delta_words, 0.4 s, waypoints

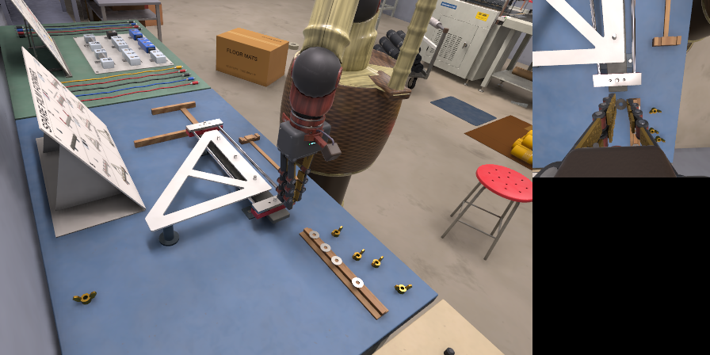R 110 487 553, 1 100 -1, 84 0 55, 21. Base. Camera 605, 7 63 78, 99 -11 0

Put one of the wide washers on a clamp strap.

R left 29 down 15 away 31 tipaway 0 close 10 B500500500
